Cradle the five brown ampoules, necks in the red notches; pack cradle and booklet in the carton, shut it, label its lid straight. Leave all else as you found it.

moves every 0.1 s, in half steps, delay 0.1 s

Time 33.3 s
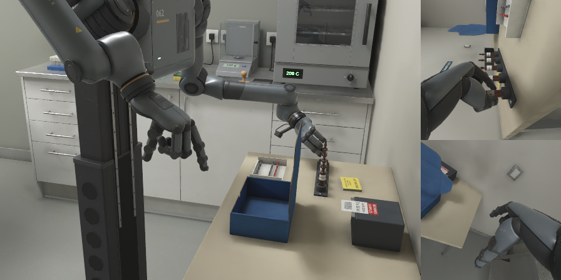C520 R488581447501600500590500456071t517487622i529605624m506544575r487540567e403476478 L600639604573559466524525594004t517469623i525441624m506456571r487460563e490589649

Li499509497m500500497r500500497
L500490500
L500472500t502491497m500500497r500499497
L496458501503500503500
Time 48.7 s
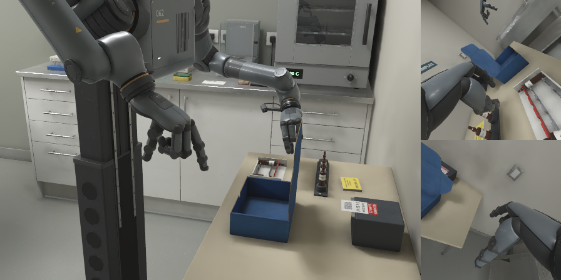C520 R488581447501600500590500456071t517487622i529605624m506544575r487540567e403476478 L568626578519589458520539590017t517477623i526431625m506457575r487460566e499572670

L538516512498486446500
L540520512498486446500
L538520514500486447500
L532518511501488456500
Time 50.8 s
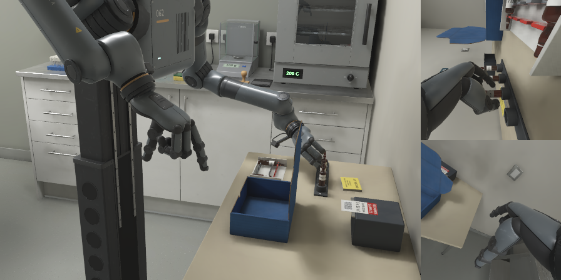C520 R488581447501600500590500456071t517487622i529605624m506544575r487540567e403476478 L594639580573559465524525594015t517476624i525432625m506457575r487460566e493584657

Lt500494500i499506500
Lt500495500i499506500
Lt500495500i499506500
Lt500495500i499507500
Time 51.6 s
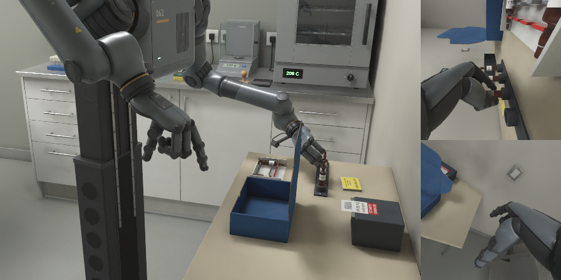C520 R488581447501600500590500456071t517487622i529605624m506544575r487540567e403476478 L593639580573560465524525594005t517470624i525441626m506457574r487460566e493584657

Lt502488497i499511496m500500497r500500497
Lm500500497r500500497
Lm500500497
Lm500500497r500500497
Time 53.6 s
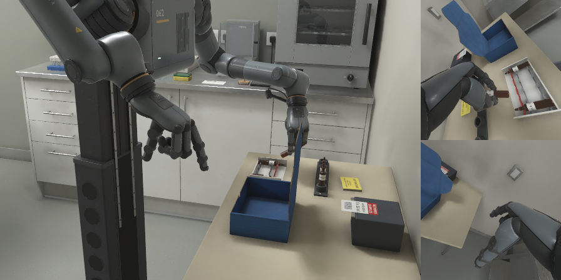C520 R488581447501600500590500456071t517487622i529605624m506544575r487540567e403476478 L567631588493599508500492600004t516469624i524442625m506456564r486457557e508573666

L460530511523492549500
L462532512523492549500
L462532512521492548500e526516469
L469526510516494538500
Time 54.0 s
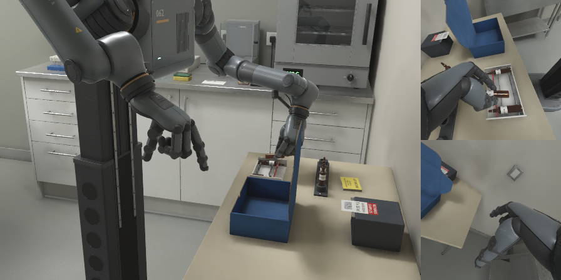C520 R488581447501600500590500456071t517487622i529605624m506544575r487540567e403476478 L559636590461590521499477597004t516469624i524442625m506456564r486457557e514573663

L476518506512496526500
L489508502506498513500
L497502501502498505500
hold
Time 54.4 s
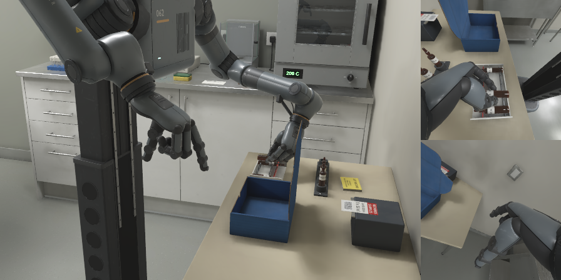C520 R488581447501600500590500456071t517487622i529605624m506544575r487540567e403476478 L554639591446580526501470595004t516469624i524442625m506456564r486457557e517576659

hold
L499512502500498500500t504488497i499511496
L501526504499496502500
L501526504499496504500
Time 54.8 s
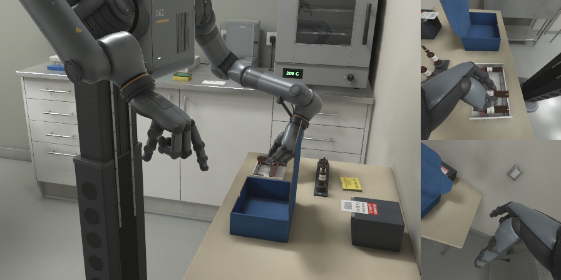C520 R488581447501600500590500456071t517487622i529605624m506544575r487540567e403476478 L554641592445579525500470595004t516469624i524442625m506456564r486457557e517576658

L502520501
L500518500
L498514499t503491498i499509497
L499508497t501497499i500503499
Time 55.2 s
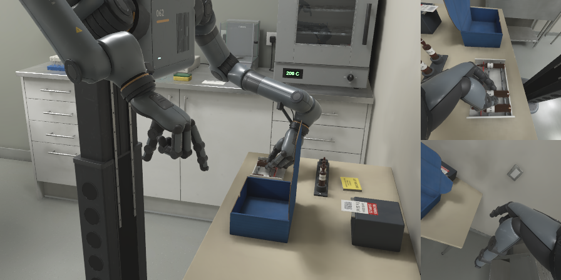C520 R488581447501600500590500456071t517487622i529605624m506544575r487540567e403476478 L554646592443579524499470595004t516470624i524442625m506456564r486457557e517577657

Lt500501500i500499500
L499502497t500501500i500498500
L499502497t500501500i500497500
Lt500502500i500497500
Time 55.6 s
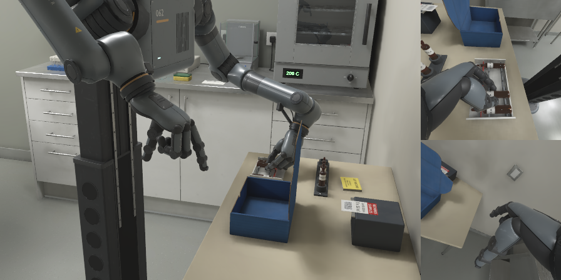C520 R488581447501600500590500456071t517487622i529605624m506544575r487540567e403476478 L554646592443579524500470595007t516472624i525441625m506456564r486457557e517578656

Lt500504500i501493500m500500502r500501502
L500502500i501492500m500500506r500501505
Lm500501507r500501505
Lt500503500i500497501m500501507r500501505
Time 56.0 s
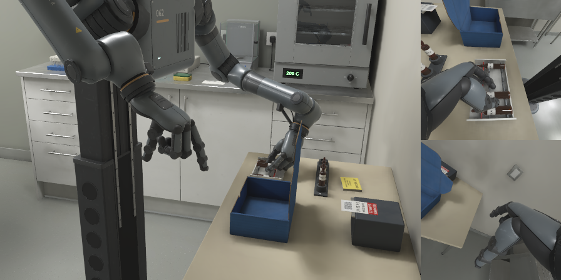C520 R488581447501600500590500456071t517487622i529605624m506544575r487540567e403476478 L554646591443579524500470595011t517474624i525436624m506456567r487458560e517578656

Li500497501m500500505r500501505
Lm500500504r500501505
L500496500
L500482500
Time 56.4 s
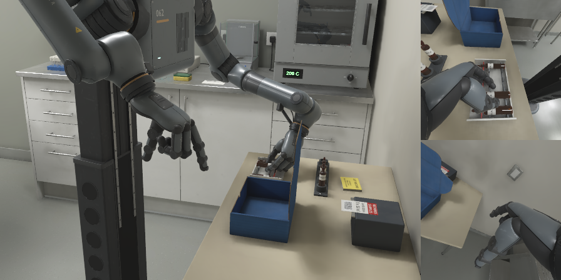C520 R488581447501600500590500456071t517487622i529605624m506544575r487540567e403476478 L554646591443579524500470596012t517475623i525435625m506456574r487460566e517578656

L500464500t499506500i501494500
L500444500499500497500t499502500i500497500
L505440493493502485500t500499500
L514450486486504467500
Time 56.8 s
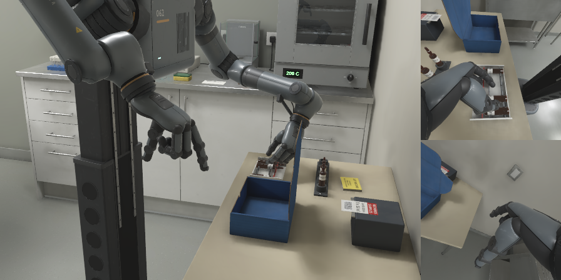C520 R488581447501600500590500456071t517487622i529605624m506544575r487540567e403476478 L554637591445580523499471596019t517479624i526430625m506457574r487460567e517576659

L519464481480508455500t500498500
L522474480477510451500
L523478478477510451500
L523480478478508450500
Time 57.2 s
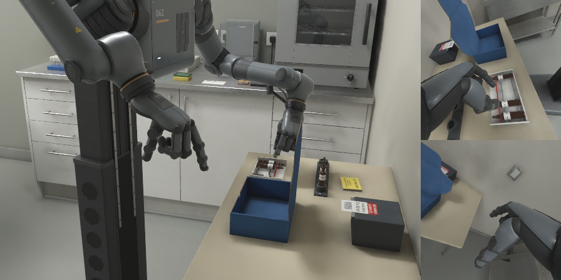C520 R488581447501600500590500456071t517487622i529605624m506544575r487540567e403476478 L560630587477596513497486599016t517477624i526430625m506457574r487460567e511573665

L521482478478508450500
L520484480478508450500
L523488478478508450500e443508505
L525494479478510450500e446512497
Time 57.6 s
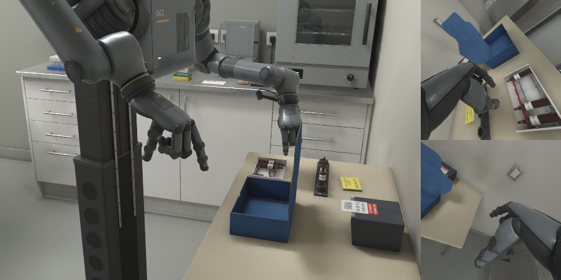C520 R488581447501600500590500456071t517487622i529605624m506544575r487540567e403476478 L566626581515599497501503600016t517477624i526430625m506457574r487460567e500573668

L525504477478510450500e453510496
L528514474478508450500e463508495
L530520475476508449500e476506496
L528522474476510449500
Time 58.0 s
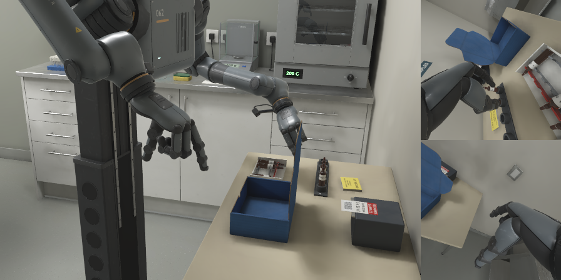C520 R488581447501600500590500456071t517487622i529605624m506544575r487540567e403475478 L573627575550584479512517598016t517477624i526430625m506457575r487460567e491575667

L528520476480508455500
L524516481483506464500
L516512491489504477500
L509506499
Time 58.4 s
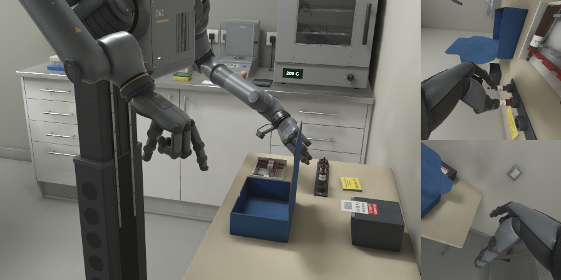C520 R488581447501600500590500456071t517487622i529605624m506544575r487540567e403476478 L580630570572560465524525594016t517477624i526430625m506457575r487460567e498570671

L502502501499500497500
hold
hold
hold
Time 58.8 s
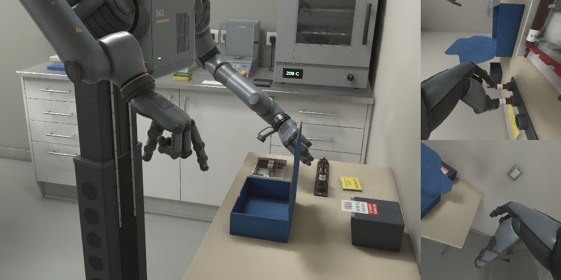C520 R488581447501600500590500456071t517487622i529605624m506544575r487540567e403476478 L580630570573559465525525594016t517477624i526430625m506457575r487460567e500569671

L517514493
L532528488
L538532488
L537530492
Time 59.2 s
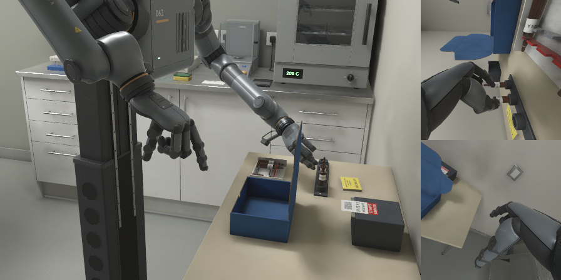C520 R488581447501600500590500456071t517487622i529605624m506544575r487540567e403476478 L584634569573559465525525593016t517477624i526430625m506457575r487460567e506569670

L529524496
L520516497
L509508499
hold
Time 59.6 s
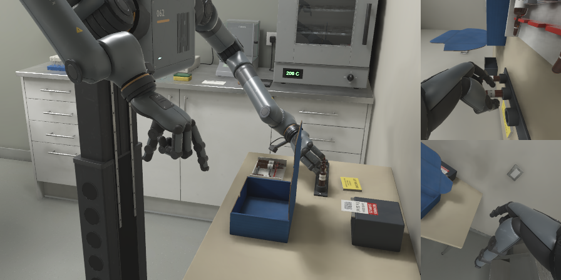C520 R488581447501600500590500456071t517487622i529605624m506544575r487540567e403476478 L590639567572559465525525594016t517477624i526430625m506457575r487460567e521564668

L500500500
Lt500497500i500504500
Lt500495500i499506500
hold
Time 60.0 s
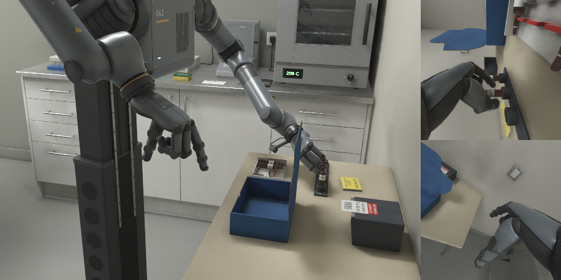C520 R488581447501600500590500456071t517487622i529605624m506544575r487540567e403476478 L590639567572559465525525594014t517475624i525432625m506457575r487460567e522563668

Lt500496500i499506500
Lt500496500i499506500
Lt500496500i499506500
Lt500496500i499507500
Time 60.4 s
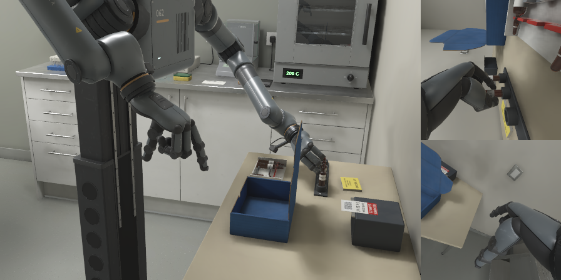C520 R488581447501600500590500456071t517487622i529605624m506544575r487540567e403476478 L590639567572559465525525594006t517470624i525439626m506457575r487460567e522563668

Lt501498499i500504498
Lt501494498i499507497m500500498r500500498
Lt501489497i499510495m500500497r500500497
hold
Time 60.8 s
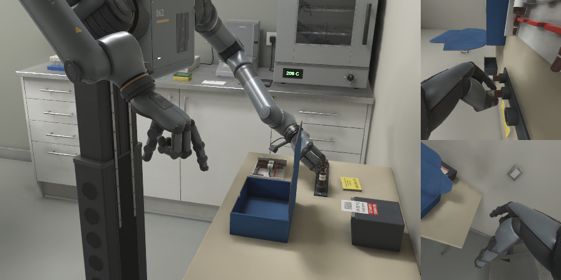C520 R488581447501600500590500456071t517487622i529605624m506544575r487540567e403476478 L590639567572559465525525594005t517470623i525441625m506456574r487460566e522563668

Lm500500497r500500497
Lt502489497i499510497m500500497r500500497
Lm500500497
Lm500500497r500500497
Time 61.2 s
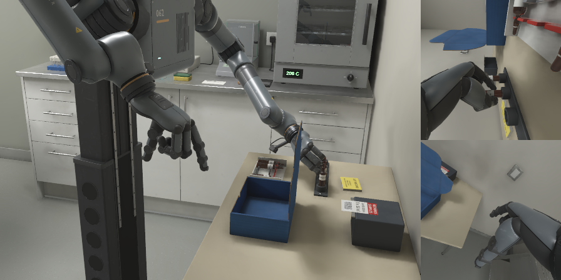C520 R488581447501600500590500456071t517487622i529605624m506544575r487540567e403476478 L590639567572559465525525594004t516469623i525441625m506456570r487460562e522563668

L500498500
L498482499t503490497m500500497r500500497
L497464497
L492454499502502507500i499511496m500500497r500499498
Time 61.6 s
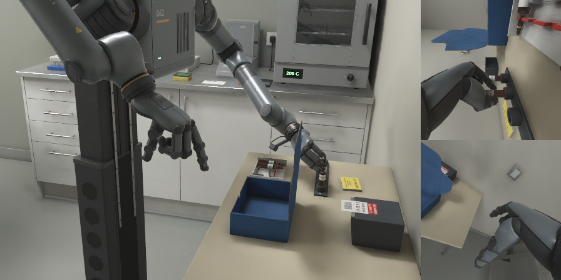C520 R488581447501600500590500456071t517487622i529605624m506544575r487540567e403476478 L590635567572559465525525593003t516469623i525441625m506456566r487460558e517566669

L485452505503502516500
L474464512506502532500
L466480513507506545500m500499499r500499499
L463490514509508552500e522470516
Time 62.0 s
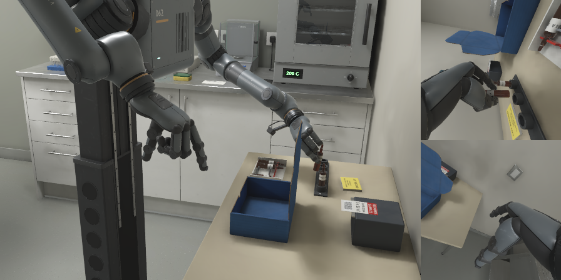C520 R487581447501600500590500456071t517487622i529605624m506544575r487540567e403476478 L585628569560572465522527594004t516469623i525441625m506456564r487459557e507570669

L464492512509506552500
L460492511508506554500
L459494513508506554500
L459502513508506554500
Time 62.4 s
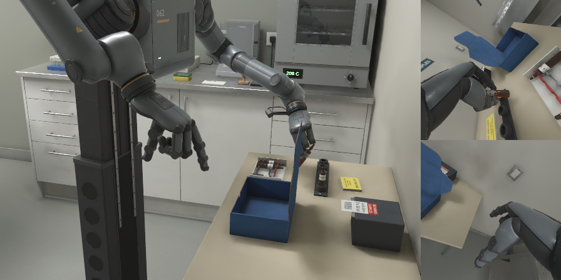C520 R488581447501600500590500456071t517487622i529605624m506544575r487540567e403476478 L575627572526591468516529595004t516469623i525441625m506455564r487458557e512564672

L462508512506508553500
L462516512506508553500
L462524512508506554500
L461530514509506552500
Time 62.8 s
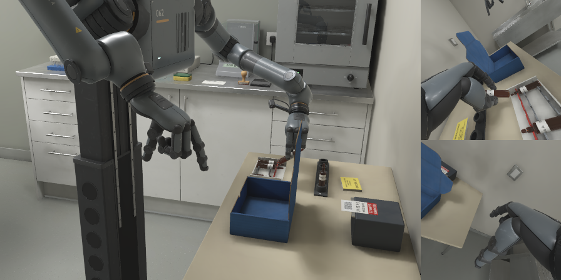C520 R488581447501600500590500456071t517487622i529605624m506544575r487540567e403476478 L565630575486595473509529595004t516469623i525441625m506455564r487458557e518562670

L460530511509508552500
L460530511509508552500
L462530512508506550500
L469528510507504541500
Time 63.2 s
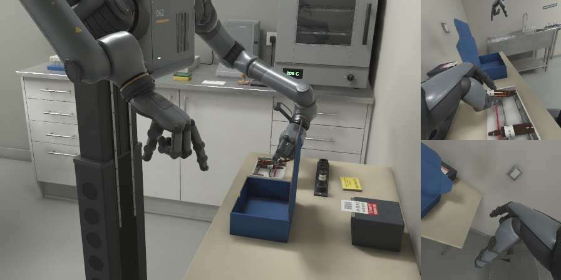C520 R488581447501600500590500456071t517487622i529605624m506544575r487540567e403475478 L554637578445581481503525597004t516469623i525441625m506455564r487458557e524568662

L478520507504504529500
L488510504503502516500
hold
hold
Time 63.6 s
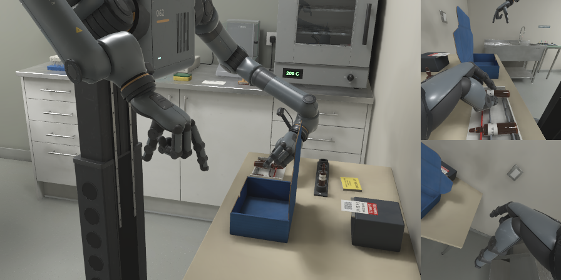C520 R488581447501600500590500456071t517487622i529605624m506544575r487540567e403476478 L550640579433573483501523597004t516469623i525441625m506455564r487458557e525571659

hold
L501512498500500500500
L501526498501498503500
L501526498
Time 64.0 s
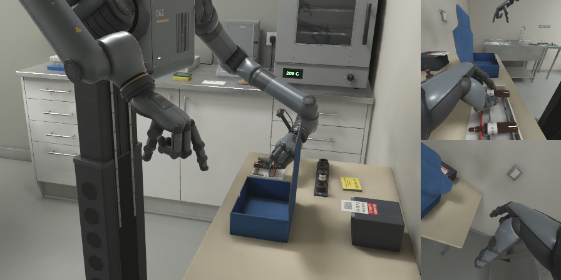C520 R488581447501600500590500456071t517487622i529605624m506544575r487540567e403476478 L550642578433572483500523597004t516469623i525441625m506455564r487458557e525572658

L501520498
L500516500
L499514502t502492498i499508497r500499500
L499510502t501497499i500503499r500499500
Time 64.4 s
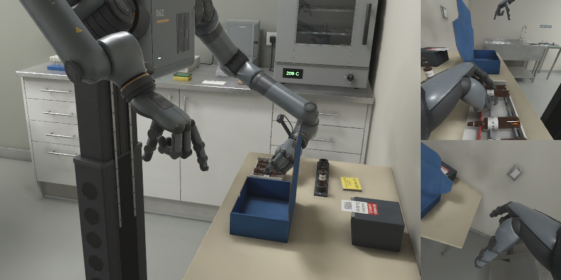C520 R488581447501600500590500456071t517487622i529605624m506544575r487540567e403476478 L550646578433572483500523597004t516469623i525441625m506455564r487458557e525573656

Lt499500500i500499500r500501500
Lt499502500i500499500r500501500
L500500500t499503500i500499500
Lt499503500i500498500
